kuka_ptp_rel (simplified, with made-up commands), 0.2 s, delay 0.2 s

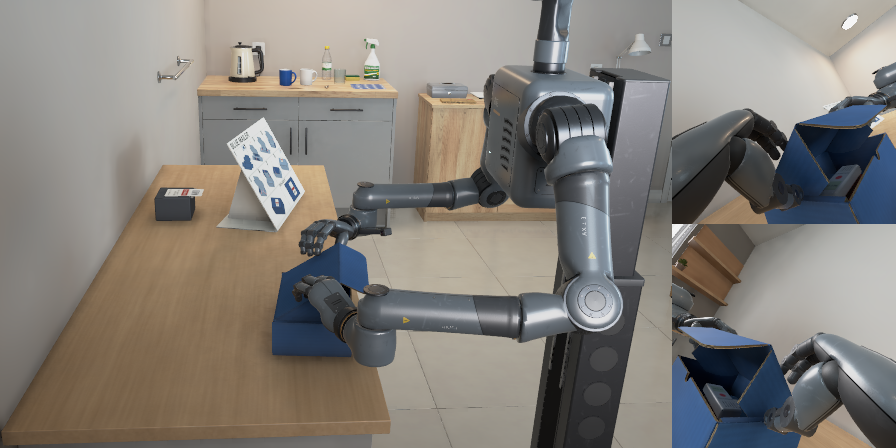R joints -8 27 -11 106 113 -42 -75, 493 -88 913, 34 74 -59, 48 40 78, 45, tips 17 16 124, 26 79 125, 6 77 125, -15 78 121. L joints -8 33 -4 101 122 -52 -77, 493 162 916, 30 -74 -60, -47 43 -77, 45, tips 17 -16 124, 26 -78 125, 6 -77 125, -15 -78 121. Torso joints 738. Base. Camera 482 1375 1519, -1 -94 -34, -100 0 3

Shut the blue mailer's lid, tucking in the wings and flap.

R: PTP_REL {A1 -0.42, A2 -1.67, A3 1.04, A4 -1.65, A5 1.24, A6 -2.19, A7 -4.40}
R: GRIP(42.9)
R: SET_index({index_x 0.0, index_y -1.0, index_z -0.9})
L: PTP_REL {A1 -0.15, A2 -1.64, A3 0.78, A4 -1.74, A5 0.48, A6 -2.11, A7 -4.32}
L: GRIP(42.9)
L: SET_index({index_x 0.0, index_y 1.0, index_z 0.1})
